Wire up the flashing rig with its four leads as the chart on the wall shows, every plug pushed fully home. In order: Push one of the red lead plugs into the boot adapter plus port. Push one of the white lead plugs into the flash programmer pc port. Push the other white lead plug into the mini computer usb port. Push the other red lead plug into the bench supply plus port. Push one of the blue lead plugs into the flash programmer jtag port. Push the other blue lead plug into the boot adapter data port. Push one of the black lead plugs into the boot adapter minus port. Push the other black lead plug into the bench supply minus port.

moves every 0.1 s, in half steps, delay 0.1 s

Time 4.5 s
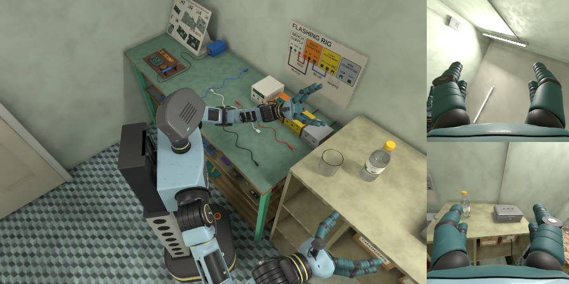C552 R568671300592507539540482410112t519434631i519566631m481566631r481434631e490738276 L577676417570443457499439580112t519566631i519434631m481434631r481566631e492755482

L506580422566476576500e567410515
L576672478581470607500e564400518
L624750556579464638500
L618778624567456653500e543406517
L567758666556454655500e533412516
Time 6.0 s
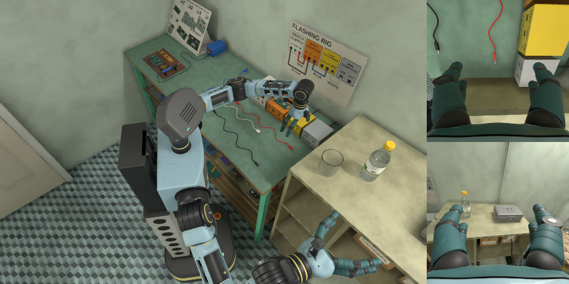C552 R568671301592507539540482410112t519434631i519566631m481566631r481434631e490738276 L575746458500600503580498561112t519566631i519434631m481434631r481566631e510716489

hold
hold
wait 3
L495498502
hold
hold
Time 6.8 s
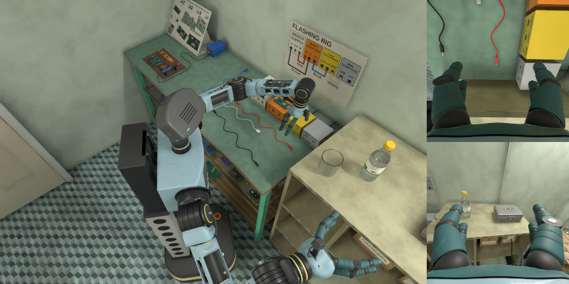C552 R568671301592507539540482410112t519434631i519566631m481566631r481434631e490738276 L574746459497600503579500561112t519566631i519434631m481434631r481566631e510715489

hold
L497506501t500498500i500502500m500502500r500498500
L497514501t500488500i500512500m500512500r500488500e496496505
L497528501t500488500m500512500r500488500e495498507
L497540501t500489500i500511500m500511500r500489500e492494512
L496550501t500489500i500511500m500511500r500489500e492498512
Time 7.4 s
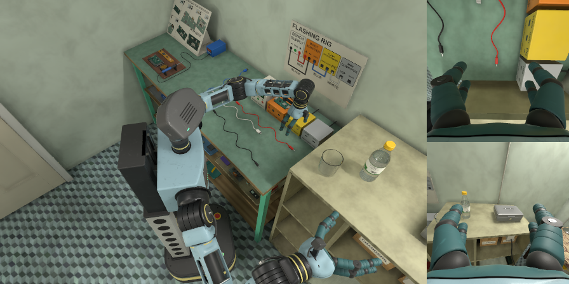C552 R568671301592507539540482410112t519434631i519566631m481566631r481434631e490738276 L574748459498600503579500561097t519556631i519443632m481443632r481557632e509715489

L496556501t500489500i500511500m500511500r500489500e492506510
L496558501t500489500i500511500m500511500r500489500
L495560502t500489500i500511500m500511500r500489500
L495558502t500489500i500511500m500511500r500489500
L496560501t500489500i500511500m500511500r500489500
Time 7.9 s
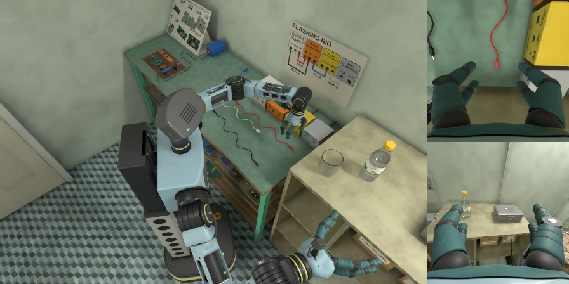C552 R568671301592507539540482410112t519434631i519566631m481566631r481434631e490738276 L574759458497600503579500561065t519540631i519458632m481458632r481542632e508716491

L496558501t500488500i500511500m500511500r500489500
L497560501t500488500i500512500m500512500r500488500
L497558501i500513499m500513499r500487499
L496554501t500494499i500508499m500506499r500492499
L496544501t500496500i500506500m500506500r500494500
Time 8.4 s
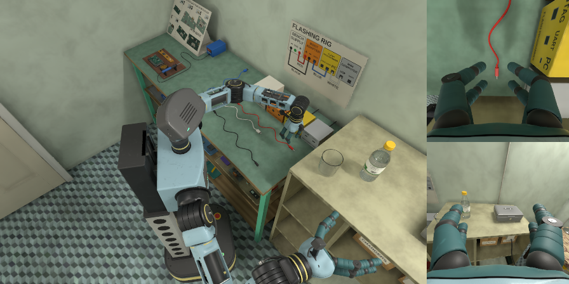C552 R568671301592507539540482410112t519434631i519566631m481566631r481434631e490738276 L573771458497600503579500561031t519522632i519475632m481475632r481525632e507721492

L496532501t500497499i500504499m500504499r500496499
L497518501t500490496i500514495m500515495r500486495
Lt500496499i500505499m500505499r500495499
Lt500493498i500511496m500511496r500489496
Lt500505502i500495502m500495502r500505502
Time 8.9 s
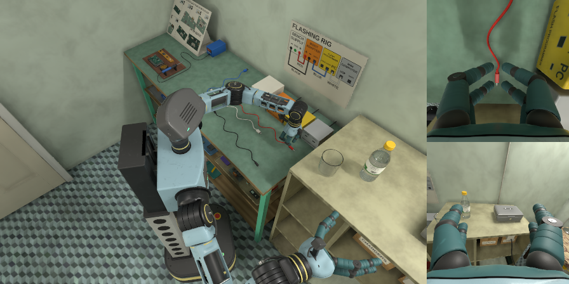C552 R568671301592507539540482410112t519434631i519566631m481566631r481434631e490738276 L573777458497600503579500561010t519513629i519487629m481487629r481513629e506724491

hold
Li500493503m500493503r500507503
L497504501
L497512501500504500500
L496522499500506500500
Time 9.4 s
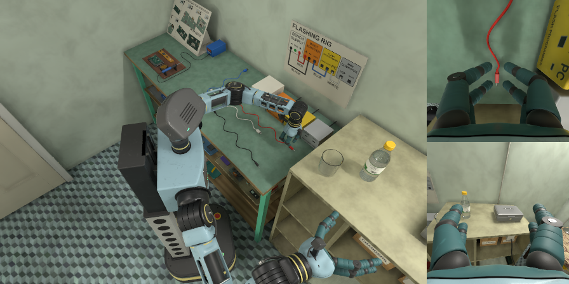C552 R568671301592507539540482410112t519434631i519566631m481566631r481434631e490738276 L573778458497600503579500561019t519518631i519483631m481483631r481517631e506724491

L496528499498506499500
L496530499498506499500
L497530501
L497526501
L497520501
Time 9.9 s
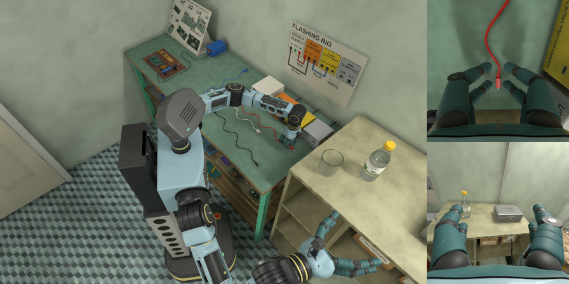C552 R568671301592507539540482410112t519434631i519566631m481566631r481434631e490738276 L573783458498600503582501558019t519518631i519482631m481482631r481518631e506726491

L497512501
hold
hold
hold
L499504502
L497500501t500496500i500505500m500504500r500496500
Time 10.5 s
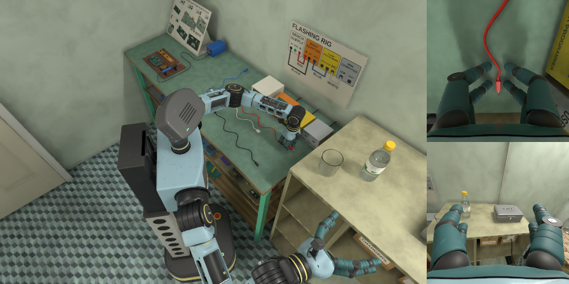C552 R568671300592507539540482410112t519434631i519566631m481566631r481434631e490738276 L573785458498600502582500558019t519518631i519482631m481482631r481518631e505727491

L497500501502500501500
Lt500496500i500505500m500505500r500496500
L497500503t500496500i500505500m500505500r500495500
Lt500496500i500505500m500505500r500495500
Lt500496500i500505500m500505500r500494500
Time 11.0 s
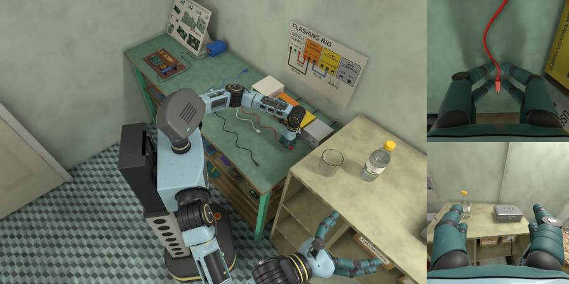C552 R568671301592507539540482410112t519434631i519566631m481566631r481434631e490738276 L573785458498600503582500558007t519512631i519489631m481486631r481515631e505727491

Lt500496500i500505500m500505500r500494500
Lt500496500i500505500m500505500r500494499
Lt500496500i500505500m500500499r500498499
Lt500495500i500506500m500500499
Lt500495500i500507499
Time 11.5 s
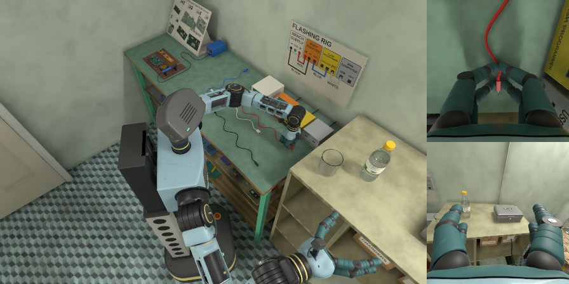C552 R568671300592507539540482410112t519434631i519566631m481566631r481434631e490738276 L573784458498600503582500558000t519507631i519493632m481489632r481514632e505727491

L496500501t500494500
L497496501t500494497i500510495m500507497r500492497
L497486501t500485492i500523488m500520491r500479491
L497474503500496500500t500478486i500533477m500530482r500469482
L487462512500488500500t500476485i500536474m500532479r500467479
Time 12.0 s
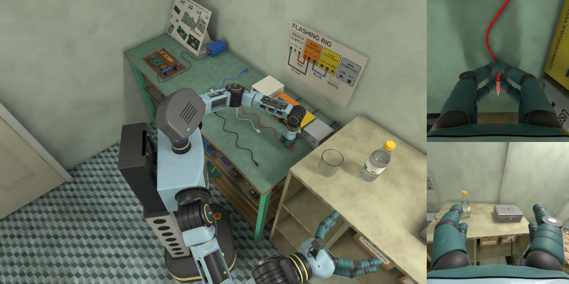C552 R568671301592507539540482410112t519434631i519566631m481566631r481434631e490738276 L573784458498600503582500558000t519505632i519495633m481491631r481511631e505727491

L478454526500474500500m500532480
L463452544499456502500r500468480
L451456561501440503500e459480549
R497498503 L442468575501430503500
L435478581501424504500
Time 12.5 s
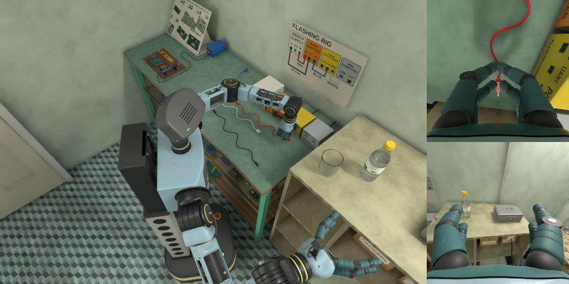C552 R568671301592507539540482410112t519434631i519566631m481566631r481434631e490738276 L567775465497600503564500577000t519504631i519495633m481491631r481511631e501724497

L432488586501420504500
L429494587501418504500
L429498587501418504500
L428500589499418504500
L428500589499420504500
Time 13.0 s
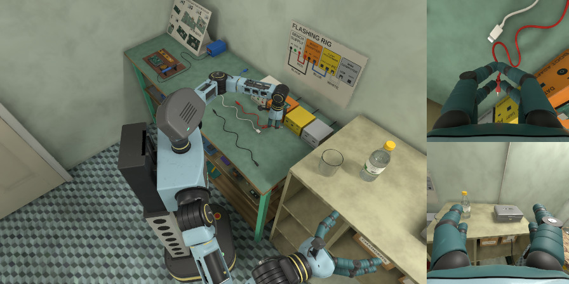C552 R568671301592507539540482410112t519434631i519566631m481566631r481434631e490738276 L554773482494600501514500599000t519504631i519495633m481491631r481511631e487722509

L431500588501420504500
L434500585501422504500
L442500581499426504500
L460504571499434504500
L482506557499444504500
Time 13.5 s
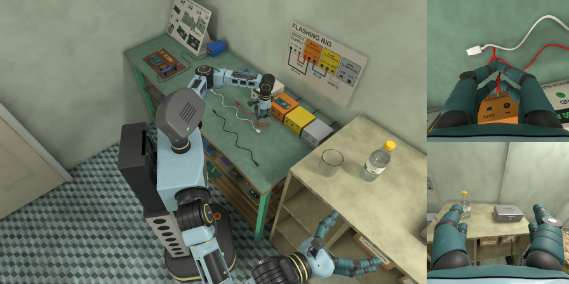C552 R568671301592507539540482410112t519434631i519566631m481566631r481434631e490738276 L541773499493600496461501592000t519504631i519495633m481491631r481511631e471718516

L501508540499458502500
L508506526500472500500
L508504513
L504502506502494501500
hold
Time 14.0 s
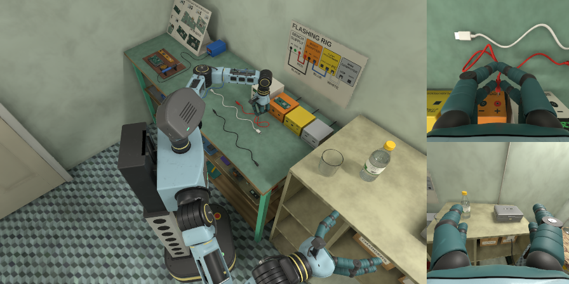C552 R568671301592507539540482410112t519434631i519566631m481566631r481434631e490738276 L541775506493600494440501580000t519504631i519495633m481491631r481511631e468717517

hold
hold
hold
hold
L498498499
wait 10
L502500501
L507500505501498498500
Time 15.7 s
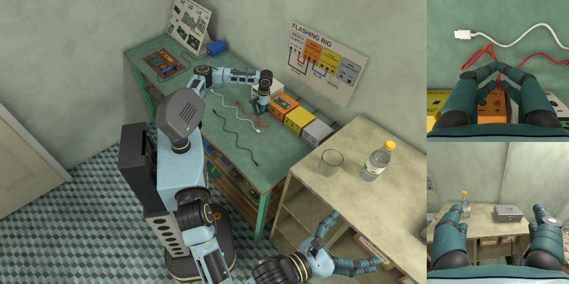C552 R568671301592507539540482410112t519434631i519566631m481566631r481434631e490738276 L541775506493600494440500580000t519504631i519495633m481491631r481511631e469717517

L512500508501498496500
L516500510501496496500
L517500512
L517498512503498497500
L515498512
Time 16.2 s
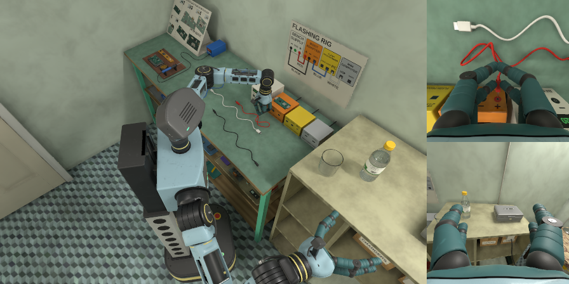C552 R568671301592507539540482410112t519434631i519566631m481566631r481434631e490738276 L544775508494600495438500579000t519504631i519495633m481491631r481511631e471718516

L515498512
L516498514
L516498514
L517500512
L513500511
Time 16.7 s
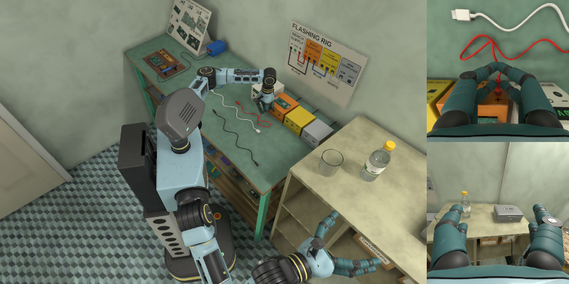C552 R568671301592507539540482410112t519434631i519566631m481566631r481434631e490738276 L547775510495600496438500579000t519504631i519495633m481491631r481511631e474719515

L511500510
hold
hold
hold
L500500500t500478487i500535475m500531480
L499500497t500486491i500525483m500523487r500476487
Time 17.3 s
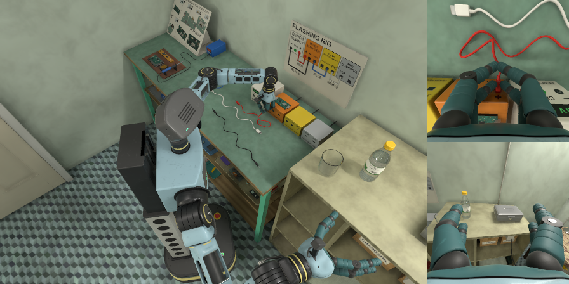C552 R567671300592507539540482410112t519434631i519566631m481566631r481434631e490738276 L548775511495600496438500579000t519504631i519495633m481491631r481511631e475719514

Lt500501497i500505494m500506496r500492496
Lt500512500i500489498m500493500r500505500
L496496499t500513501i500487500m500491501r500506500e499492502
L495490496t500509502i500490501m500492501r500504500
L487480493t500514501i500484501m500485501r500514500
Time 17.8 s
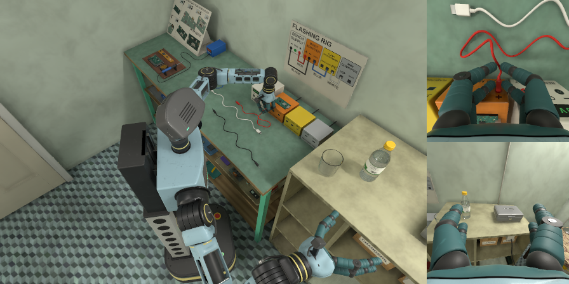C552 R568671301592507539540482410112t519434631i519566631m481566631r481434631e490738276 L549775511495600496438500579010t519514631i519488631m481487631r481515631e475719515

L481472489t500523500i500475500m500476500r500524500
L472466482t500532500i500466500m500467500r500533500
L468464476t500536499i500462499m500463499r500537499
L469468479t500527499i500470499m500471499r500529499
L474474483m500482499r500518499
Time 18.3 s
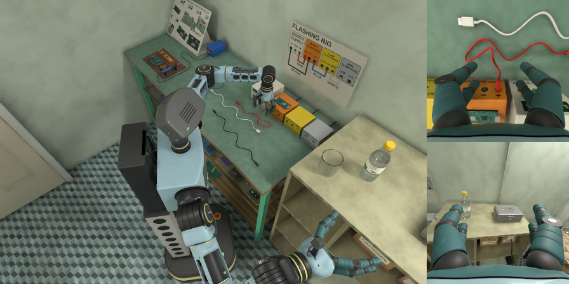C552 R568671301592507539540482410112t519434631i519566631m481566631r481434631e490738276 L545769508496600496438500579082t519551632i519452632m481452632r481548632e471716516

L482484490
hold
hold
hold
hold
hold
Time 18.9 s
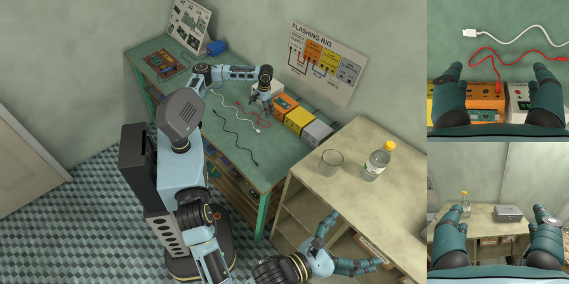C552 R568671301592507539540482410112t519434631i519566631m481566631r481434631e490738276 L542766506495600496438500579112t519566631i519434631m481434631r481566631e468715517

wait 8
L485496514500492500500t500488500i500512500m500512500r500488500
L466496530500482500500
L433494557500464500500t500489500i500511500m500510500r500489500
L406494581500448500500t500489499i500510499m500510499r500490499
L384494601499438502500t500489497i500511500m500510500r500490500
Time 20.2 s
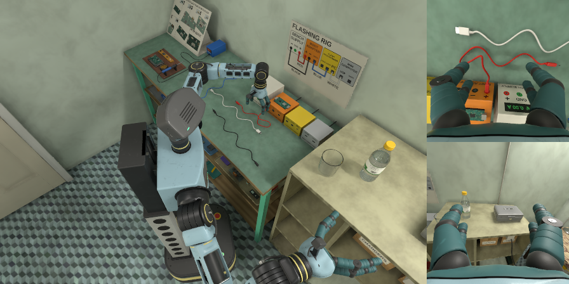C552 R568671301592507539540482410112t519434631i519566631m481566631r481434631e490738276 L536766512496600496429500570090t519553631i519446631m481446632r481554632e463713518

L374496611499432502500t500488491i500511495m500510497r500489495
L371498614499430502500t500482482i500512488m500511489r500489488e389444489
L372502612500428500500i500517482m500514484r500483482e400450482
L381512604500428500500t500490488i500514484m500515483r500486484
L390522595500428500500t500492494i500511489m500512488r500489489
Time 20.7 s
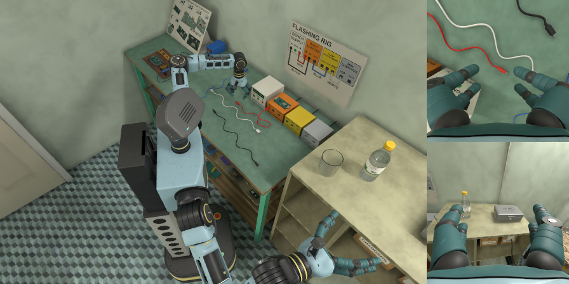C552 R568671301592507539540482410112t519434631i519566631m481566631r481434631e490738276 L511766534498600494405500530046t519529614i519467618m481465620r481534619e441702518

L400536586501428503500t500491496i500509493m500509491r500491493
L409544578501428503500t500497498i500508496m500508495r500492496
L412548575501428503500t500498500i500501500m500504499r500496499
L413550571502430501500t500495498i500503497m500504498r500496497
L416550570502430501500t500498500i500503499m500504499r500497499
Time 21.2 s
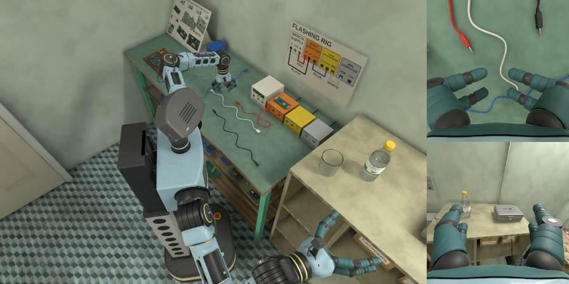C552 R568671301592507539540482410112t519434631i519566631m481566631r481434631e490738276 L492774551501600493402499480028t519521609i519477610m481477610r481522610e431697514

L422548566502434501500t500497498i500508496m500507496r500493496
L434538555502446501500t500501501i500502501m500502500r500498501
L449528542502460501500i500500501r500500501
L469516523502476501500
hold
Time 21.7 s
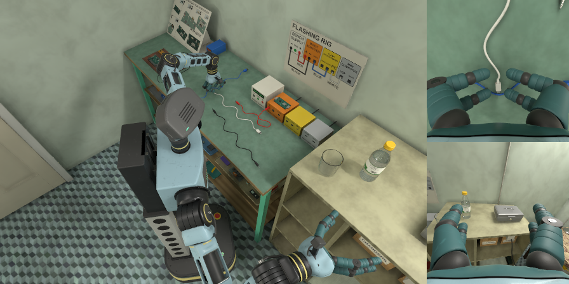C552 R568671301592507539540482410112t519434631i519566631m481566631r481434631e490738276 L479782562503600494417499444021t519519609i519481609m481481608r481518609e430697514

L494502504
hold
hold
hold
L500506500
L500514500
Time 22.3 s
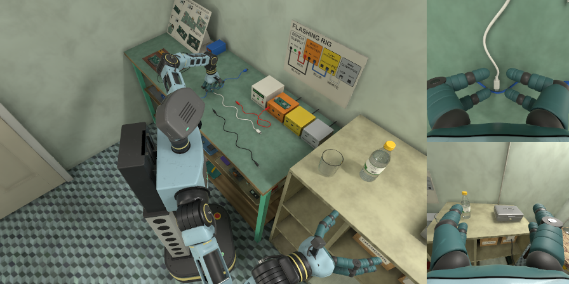C552 R568671301592507539540482410112t519434631i519566631m481566631r481434631e490738276 L478783563503600494419499441022t519519609i519481609m481481609r481519609e430697514

L502524501
L502528501503500499500
L500526500
L500520500t500495500i500505500m500505500r500495500
L499512497
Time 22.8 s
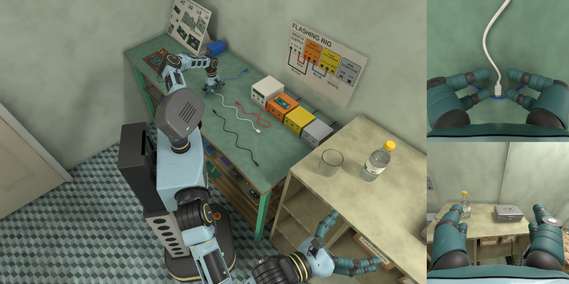C552 R568671301592507539540482410112t519434631i519566631m481566631r481434631e490738276 L478788564503600495419500441022t519519609i519481609m481481609r481519609e431698515

Lt500495500i500505500m500505500r500495500
Lt500495500i500505500m500505500r500495500
Lt500495500i500505500m500505500r500495500
Lt500495500i500505500m500505500r500495500
Lt500495500i500505500m500505500r500495500
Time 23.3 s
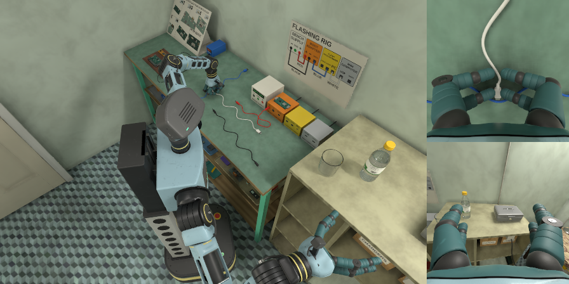C552 R568671301592507539540482410112t519434631i519566631m481566631r481434631e490738276 L479789564504600496419500441005t519510609i519489609m481489609r481511609e432699515

Lt500495500i500505500m500499500r500501500
Lt500496500i500505500m500499500r500501500
Lt500498498i500503497m500505497r500495497
Lt500496497i500506495m500508496r500492496
Lt500498498i500504497m500506498r500494498
Lt500498498i500504497m500506497r500494497
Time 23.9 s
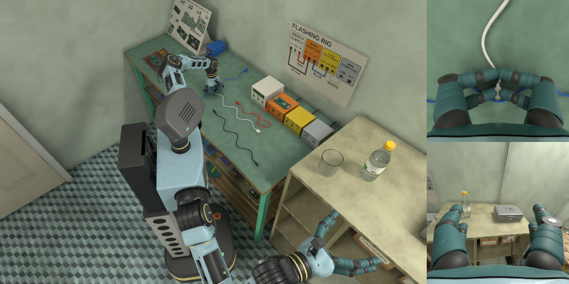C552 R568671301592507539540482410112t519434631i519566631m481566631r481434631e490738276 L478789564504600496419500441000t519505609i519494608m481491609r481509609e432699515

Lt500497498i500505497m500507496r500493496
L501500498i500505496m500508495r500492495
L505496491t500496498i500506496
L509492486t500496497i500506495m500509494r500491494
L514482479i500507495
L518470472500504500500m500510493r500490493
L531454460500512500500t500495496i500508494m500511492r500489492
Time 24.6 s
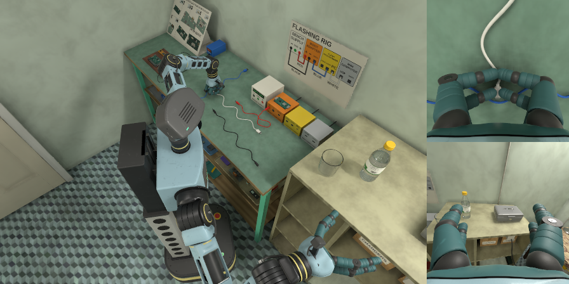C552 R568671301592507539540482410112t519434631i519566631m481566631r481434631e490738276 L480788562503600496419500441000t519505608i519494608m481491610r481509610e431698515

L547442444500522500500
L569436425498532499500i500509493m500512491r500488491
L583434408498542499500t500494496
L596438396498548499500t500494495i500510492m500513490r500487490e513508507
L600444389500550500500m500513489r500487489
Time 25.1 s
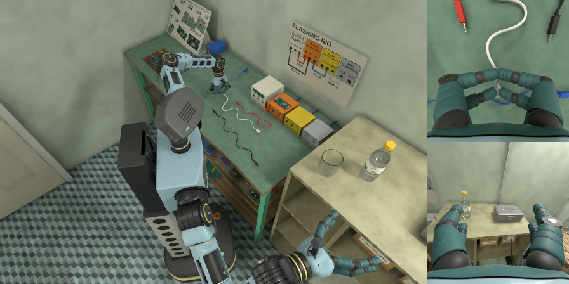C552 R568671301592507539540482410112t519434631i519566631m481566631r481434631e490738276 L490777550503600495411500455000t519505608i519494608m481491610r481509610e429695513

L606458385500552500500i500511492m500514489r500486489
L608472381500552500500t500493494i500511491m500515488r500486488
L611486378498552499500i500512490r500485487
L613494377498552499500m500516487
L613498377498554499500t500492493i500512489m500516486r500484486
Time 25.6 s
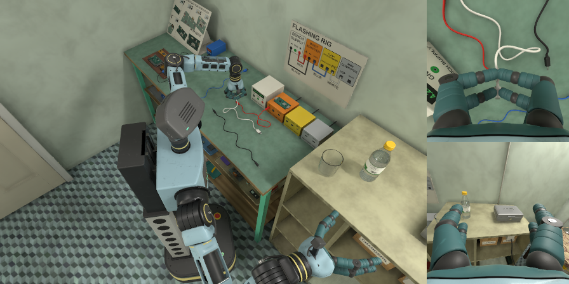C552 R568671301592507539540482410112t519434631i519566631m481566631r481434631e490738276 L512769527500600495401500489000t519505608i519494608m481491610r481509610e438700517

L613498377498554499500i500513489m500517485
L611498376498554499500
L611498376500552500500i500513489
L613500377501552498500
L614500375501552498500e640552458
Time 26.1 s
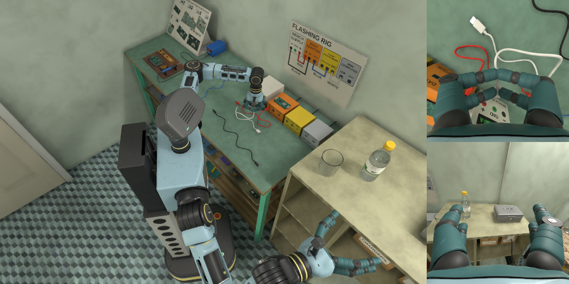C552 R568671301592507539540482410112t519434631i519566631m481566631r481434631e490738276 L535769503498600494404499526000t519505607i519495608m481491610r481509610e461713518

L614500375499552497500e641542443
L612500374501552498500e639530430
L610504380501552498500
L603512388501550498500
L589522410501544498500
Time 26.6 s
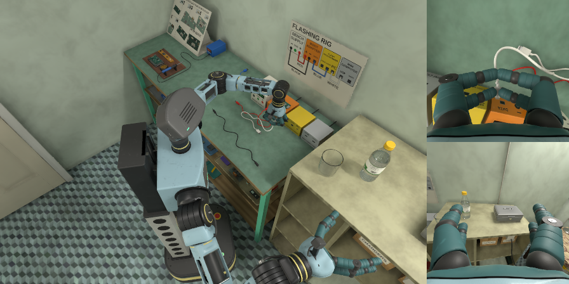C552 R568671301592507539540482410112t519434631i519566631m481566631r481434631e490738276 L559770478495600495419499559000t519505607i519495608m481491610r481509610e489722507

L571532436501536498500
L553536470499528496500
L535538496499520497500
L522532510499514497500
L514526514501510498500
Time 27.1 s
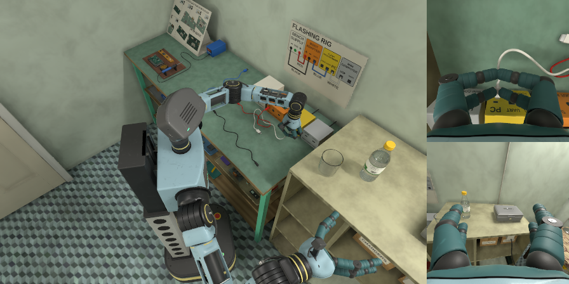C552 R568671301592507539540482410112t519434631i519566631m481566631r481434631e490738276 L573775465494600496436499577000t519505607i519495608m481491610r481509610e504724493

hold
hold
hold
hold
hold
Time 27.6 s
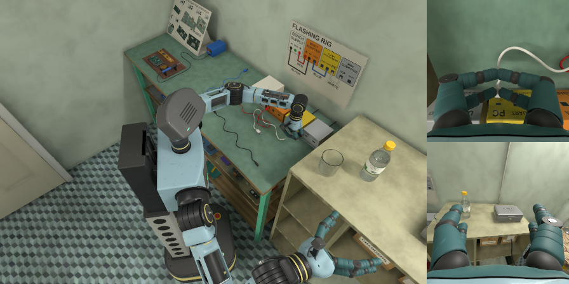C552 R568671301592507539540482410112t519434631i519566631m481566631r481434631e490738276 L575779467495600497440499580000t519505607i519495608m481491610r481509610e505725492

hold
hold
L497500503
hold
hold
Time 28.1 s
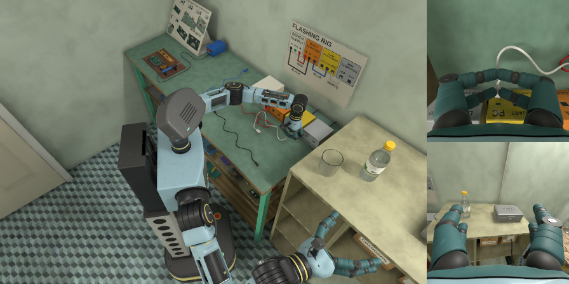C552 R568671301592507539540482410112t519434631i519566631m481566631r481434631e490738276 L575779467495600497440499580000t519505607i519495608m481491610r481509610e505725492

hold
L499498502
L502498505
L506498506
L507498509498498499500
L509498510
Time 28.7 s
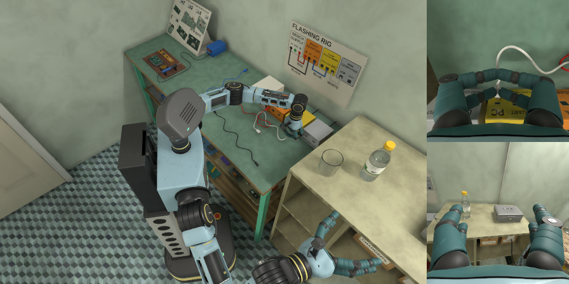C552 R568671301592507539540482410112t519434631i519566631m481566631r481434631e490738276 L576779468495600497440499580000t519505607i519495608m481491610r481509610e505725492

L511498512
L511498512
L512498513
L514498514501500498500
L514500514
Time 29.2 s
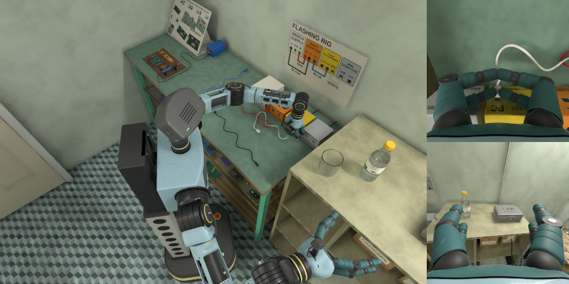C552 R567671300592507539540482410112t519434631i519566631m481566631r481434631e490738276 L578778469495600496439500579000t519505607i519495608m481491610r481509610e506724491

L512502513
hold
hold
hold
hold
